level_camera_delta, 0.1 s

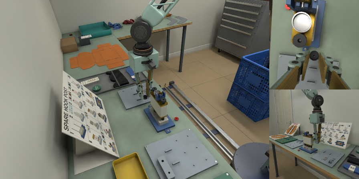R 8 544 666, -1 100 0, -93 -1 -36, 27. Base. Camera 647, -5 61 79, 100 8 0

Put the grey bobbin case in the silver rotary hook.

R506447494500500499494 B500500500
